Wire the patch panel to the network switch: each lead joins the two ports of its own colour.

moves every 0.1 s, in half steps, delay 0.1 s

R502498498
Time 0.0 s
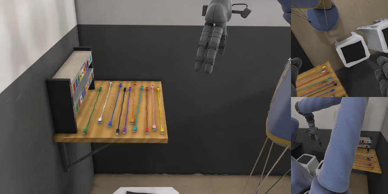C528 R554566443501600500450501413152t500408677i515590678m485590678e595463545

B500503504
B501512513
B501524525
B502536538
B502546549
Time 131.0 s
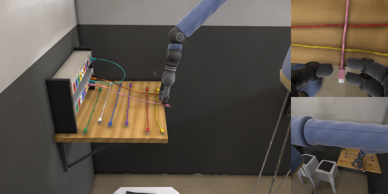C528 R524672558481597484503517598023t500477658i515522660m485522660e616512597

R504524500
R502520498e490514497
R502512498500500502500
hold
Rt500505500i500497502m500495500
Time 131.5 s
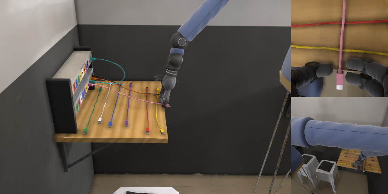C528 R524676558478596483503519598022t500477658i515520658m485522660e616514597

hold
Rm500495500
Rt500503500i500497501m500495500
Rt500503500i500496501m500495500
Rt500503500m500495500
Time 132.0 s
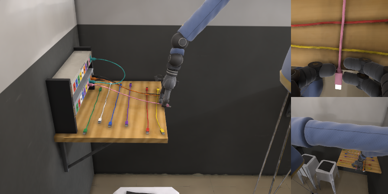C528 R524676558478596483503519598010t500482659i515515659m485515660e616514597

Rt500499500i500497501m500501500
Rt500498500i500496501m500501500
hold
Ri500496501
R501498496i500496501
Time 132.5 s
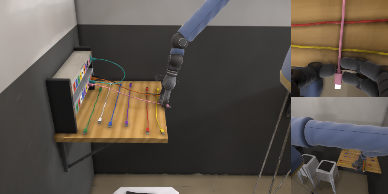C528 R524676558478596482503519598009t500481658i515510659m485516660e616514597

Ri500496501
Ri500496501
Ri500496500
Rt500503499i500499499m500497499
Rt500506498i500498498m500495498
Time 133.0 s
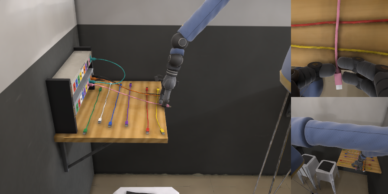C528 R524676558478596482503519598006t500481658i515505660m485516660e616514597

Rt500508497i500497497m500493497
Rt500506498m500495498
Rt500503499i500498499m500497498
Ri500499500m500497499
hold
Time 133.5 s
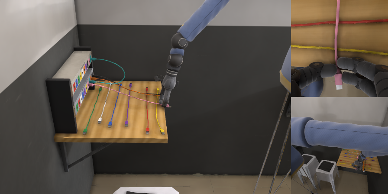C528 R524676558478596482503519598003t500484658i515505659m485515660e616514597

hold
R496478499500504500500
R488456497500508500500
R482442498500512500500t500503499i500498499m500496498
R478436501502516500500
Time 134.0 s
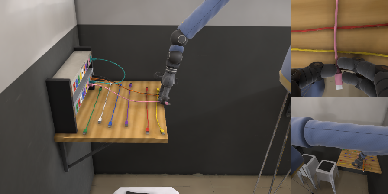C528 R522669558477596483508519598003t500484658i515505660m485515660e619513597

R470426502502526498500
R462422505501540494500t500504499
R457422507501552492500t500504498i500497499m500495498
R453424510501560490500t500505498i500496498
R451426510499562490500t500506497m500494497
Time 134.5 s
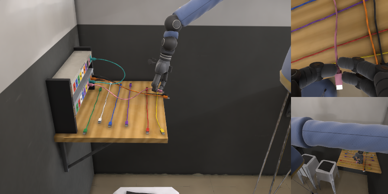C528 R512650560478597493546517587003t500484658i515505660m485515660e619511597

R451426510499564490500i500495497m500493497
R451428512499564490500t500507497
R451430512497564490500e441488493
R449434512495564491500e439484493
R449438514495566491500
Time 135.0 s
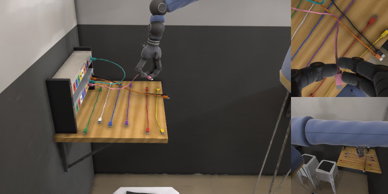C528 R499632564485599500588513546002t500485658i515504660m485515661e608508596

R449446514495566493500
R446450517497564494500
R446458519497564494500
R444464519495564495500
R444470519496566497500
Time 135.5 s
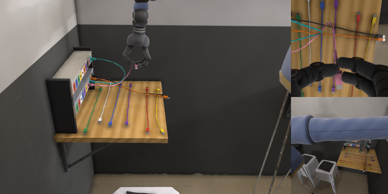C528 R484621570492600502599508487002t500485658i515504660m485515661e592506593

R444474521496566497500e437492479
R442480523496564497500e433490480
R440484523496564499500
R440490523498566498500
R439494526498566498500
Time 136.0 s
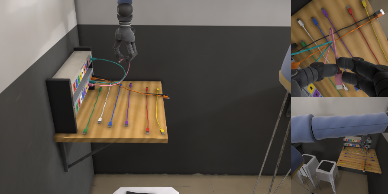C528 R468617576496600500574503433002t500485658i515504660m485515661e576504587

R438498524498566500500
R440498523496564500500
R441496525496564500500e429490464
R439498526498564502500
R436500522498556502500
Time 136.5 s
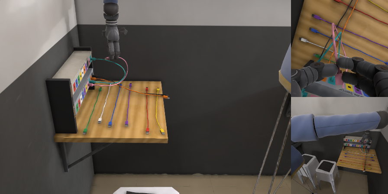C528 R450617584497600498522498403002t500485658i515504660m485515661e559504578

R442510517498546502500
R447514513500528502500
R456518505500514502500
R464518500
R472516499502498502500t500505497i500496498
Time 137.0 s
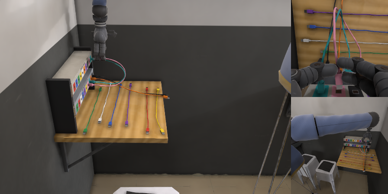C528 R436622587496600496498496400002t500485658i515504660m485515661e544509568

R484508498t500503498i500497499m500495498
Rt500503499i500498499
hold
hold
hold
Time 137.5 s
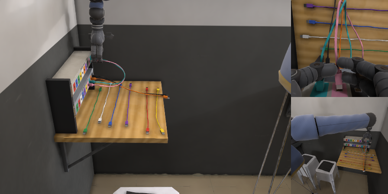C528 R434623587495600497500497400002t500484659i515505660m485515661e542510566

R498500496502498500500
R493502495504498500500
R493500493
R496498497504500501500t500504498
R498498500502502502500i500497499
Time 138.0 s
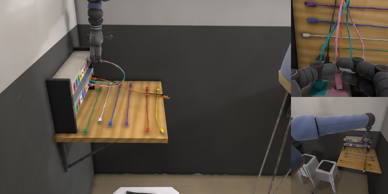C528 R432624587496600499500499400002t500484659i515505660m485514661e540510565

R500498500502504500500t500505497i500496498m500494497
R497498494502510500500t500506497
R495498491504514500500m500493497
R495496489504514500500t500507496i500495497m500492496
R495496489502512500500
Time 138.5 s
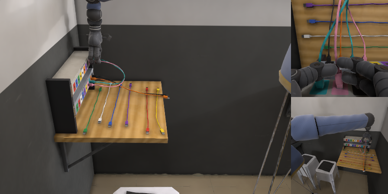C528 R431624587496600503491502400002t500485658i515504660m485514661e539510564

R495496491
R497496494502502500500
hold
hold
R497496494500496502500t500509496i500494497m500491496
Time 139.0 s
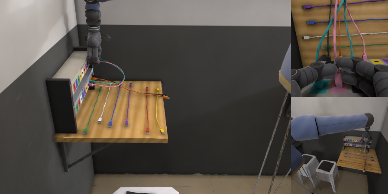C528 R430624586496600504488503401001t500485658i515504660m485514661e538511563

R491496495502490502500t500515491i500490493m500487493
R485496496502488504500t500519488i500486491m500483491
R479496494503490506500
R473498493501494510500
R465498494501496510500m500482490
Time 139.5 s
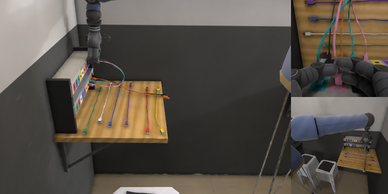C528 R429625587492600505494505400000t500486658i515503659m485514661e539511564

R469498494501502508500t500518488i500486491
R471496491499508504500
R479496491498510498500
R487494490500510496500
R491494491499500494500e473494473
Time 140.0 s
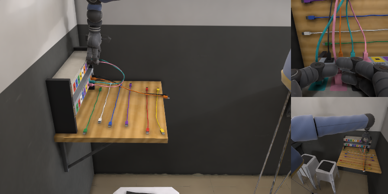C528 R429625586492599506487505401000t500486658i515502659m485514661e539512564

R497494494499490494500
R499492494500490496500
R501494494500494496500
R501494494
R501494492
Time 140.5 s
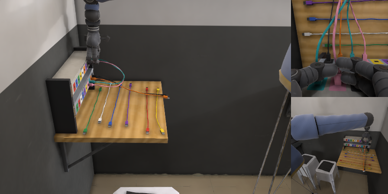C528 R429625586495600505493504400000t500486658i515502659m485513660e537510562

hold
hold
R499494494
Rm500484491
R499494494t500512492i500494495m500490494
Rt500500497i500508499m500501497
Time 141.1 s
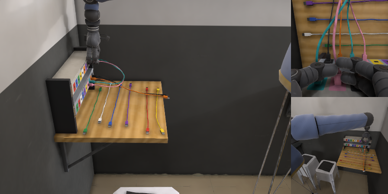C528 R429624586495600505493504400000t500486658i515502659m485513661e537510562

Rt500492500i500518500m500508499
R499494494t500491501i500519501m500509500
Rt500491502i500515502m500509501
Rt500493502i500506501m500504501
hold
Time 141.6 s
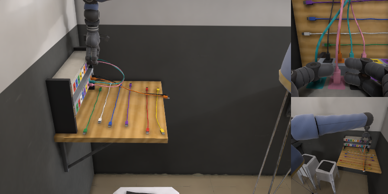C528 R428624585495600505493504400022t500477658i515522660m485522660e537509562

R504498500
hold
Rt500498501
hold
Rt500499501
R506496499
R512480499500498500500
R524462499500490500500
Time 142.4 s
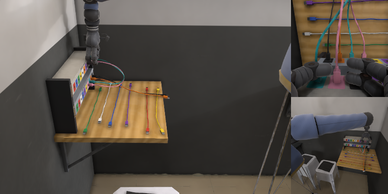C528 R429623586495600505493505400025t500475659i515522660m485522660e538509563

R546450496498466498500t500501500
R568454498498442498500t500502500
R578468498498424496500
R583482500498412496500
R580490498497408494500
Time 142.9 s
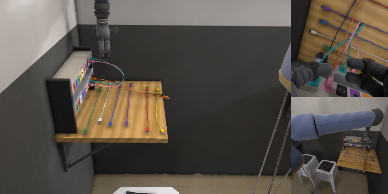C528 R445614586495600502547504412023t500476659i515522660m485522660e556502576

R580494498499408494500e554484532
R580494496499408494500e550484526
R586494497501410496500e556490527
R597502498506410497500
R609512499512412499500
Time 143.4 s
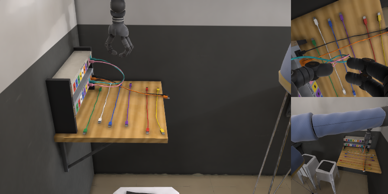C528 R468614586497600501597503476023t500476659i515522660m485522660e576498587

R615526498518424502500
R614540496521438506500
R612552496524456511500
R608562497526474517500
R604570495527492521500
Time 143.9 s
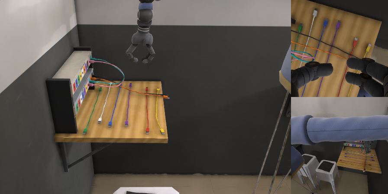C528 R497627586485597519595509528023t500477659i515522660m485522660e609506596

R600574496527502523500
R598576496529508525500
R594578497529512525500
R592578495529514525500
R588578495527512523500
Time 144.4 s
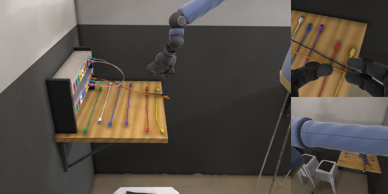C528 R522647586468583545594522526023t500477659i515522660m485522660e628511598

R572574495521510520500
R554568497516508514500
R532558498509504509500
R514548498
R504528498500500502500
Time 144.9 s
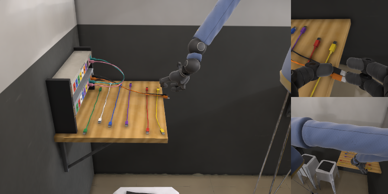C528 R534665587463573557593529523023t500477659i515522660m485522660e622514597

R502508498
R502498498500500500500
hold
hold
hold
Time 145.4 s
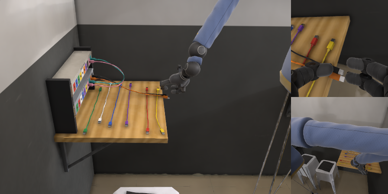C528 R534666587463573557593529523023t500477659i515522660m485522660e621515597

hold
hold
R500498498
hold
hold
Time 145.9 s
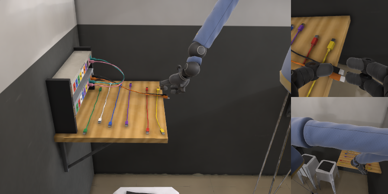C528 R533666587463573557593529523023t500477659i515522660m485522660e620515597

R502496498
hold
R494498499498500496500
R476502499495500489500
R460504501492502483500
R454504502491504479500
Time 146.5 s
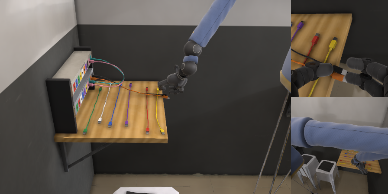C528 R529668587468578554595524522023t500477659i515522660m485522660e614515597

R456504501491504477500e432514488
R456504499489504477500e432514486
R458506499489506475500
R454502500489506477500
R458506501489506479500
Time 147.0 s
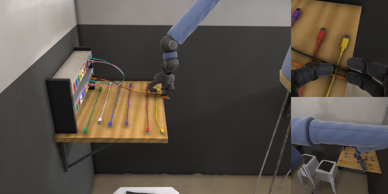C528 R517670587486587547598506517023t500477659i515522660m485522660e596518593

R470516500492504483500
R480516498495504491500
R494508499498502496500
R502500504m500499500
R508498513
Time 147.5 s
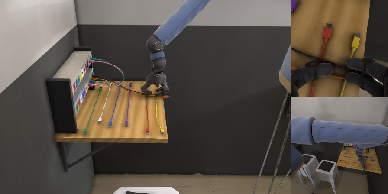C528 R513673588495590543599498515023t500477659i515522660m485523660e587520590

R511500523m500499500
R511504525t500500499m500499500
R511504525
R511504527
R511502523
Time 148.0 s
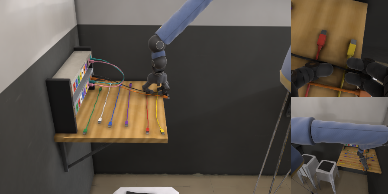C528 R515674594496590543599498515022t500477658i515522660m485521660e590520591

Rm500501501
R504490500t500501500m500502502
R501476494m500503502
R501468494500492500500
R508476497496474497500m500501500
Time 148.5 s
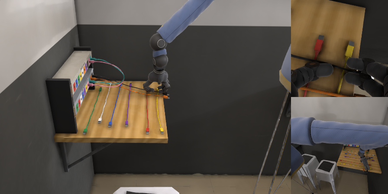C528 R516671596494590543599498517023t500477658i515522660m485522660e595518593

R516486502489454495500
R521490506485440494500
R523488507485432490500
R521486506484426488500
R519486506484422486500
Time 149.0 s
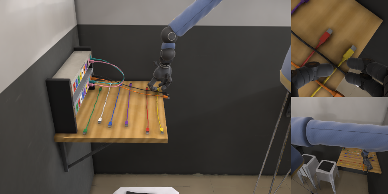C528 R520669596483595526575495566022t500477658i515522660m485522660e614513597

R519488506488422483500
R519488506490424483500
R517490506492436483500
R512490503496450486500
R508492499499472492500
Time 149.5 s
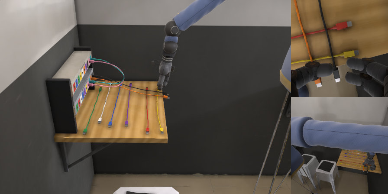C528 R524667598487599508521495598022t500477658i515522660m485522660e620512597

hold
hold
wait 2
R501506496495500507500
R503514492488498516500
R507520489482498520500
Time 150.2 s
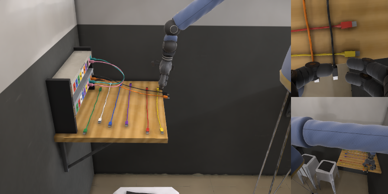C528 R524668597485599505517498598022t500477658i515522660m485522660e622512598

R507520489481498523500
R505522489484500520500
R503522494488500516500
R501524496
R502522498
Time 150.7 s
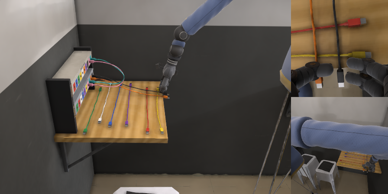C528 R524674595470595491515514598022t500477658i515521659m485522660e626512598

R503516496
hold
Rt500503501i500497502m500495500
Rt500504501i500497501
Ri500496501m500495500
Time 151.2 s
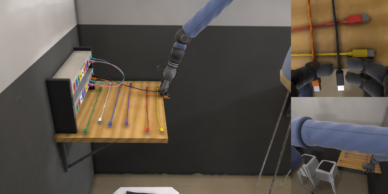C528 R525677595469595491515514598021t500478658i515521659m485521660e625512598

Rt500503501i500496501m500495500
Rt500502501i500496501m500495500
Rt500502501i500496501m500494500
Rt500497501i500496500m500500499
Ri500495500
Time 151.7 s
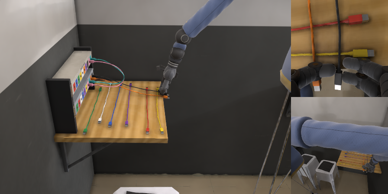C528 R525676595469595491515514598010t500482658i515515660m485515661e625512598

Ri500495500
Ri500496501
Rt500500502i500501501
Rt500502500i500500499m500497499
Rt500505499i500498498m500495498
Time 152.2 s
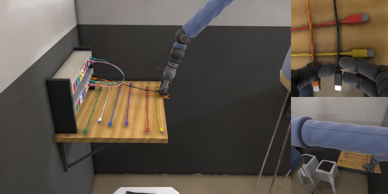C528 R525677595469595491515514598009t500481657i515509660m485516660e625512598

Rt500506499i500496498m500494498
hold
Rm500494498
Rt500505499i500496499
hold
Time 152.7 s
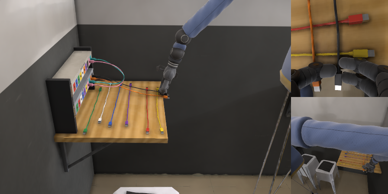C528 R525677595469595491515514598005t500483657i515508659m485514660e624512598

Ri500496498
Rm500493497
R500498500
R494482499500504500500
R488462499500508500500t500506498
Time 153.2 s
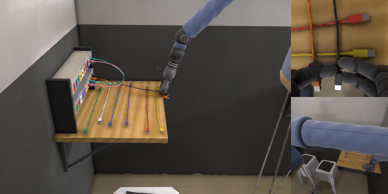C528 R525677595470595491515514598005t500483657i515507659m485514660e625512598

R483446496500510500500i500497499
R481438494500512500500t500503499i500499500m500496499
R475430493500522498500t500501500i500500501m500497499
R466424486499534494500t500502500
R457424481499546490500i500499500
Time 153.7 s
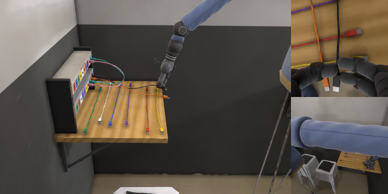C528 R519664594469595494527515595001t500485657i515505659m485512660e630510598

R453424478499554488500t500504499i500498499m500496499
R451426476497558488500i500497499m500495498
R448426474495560489500t500505498i500496499m500494498
R451428476493560489500t500506497i500496498
R451430476491560489500i500496498m500493497
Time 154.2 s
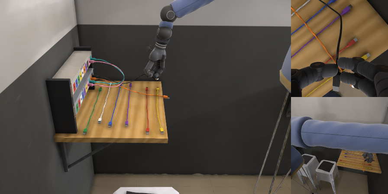C528 R506643589479598504573513567000t500486658i515505659m485511660e620510597

R451434476491562491500t500507497i500496498e427496493
R449438476491560491500e422494491
R445442479491560493500e422494489
R445448481493562495500i500495497m500492496e424496487
R445452482493562495500
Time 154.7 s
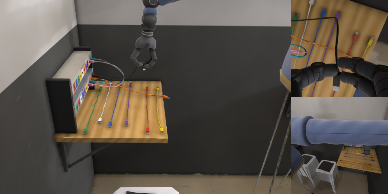C528 R494628584488599504597511522000t500486659i515504660m485512661e606508596

R443460483492560497500
R442468485494560497500
R442472487494562499500
R440478487496562499500
R438484489496562499500
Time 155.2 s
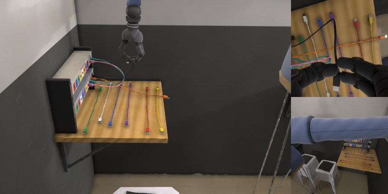C528 R477618581494600502591507460000t500486659i515504659m485512661e585507590

R434490488496562500500e420500474
R435494492498562500500e422500469
R435494492498562500500e421490465
R434498490496562500500e423490461
R433498492498560502500e423488461
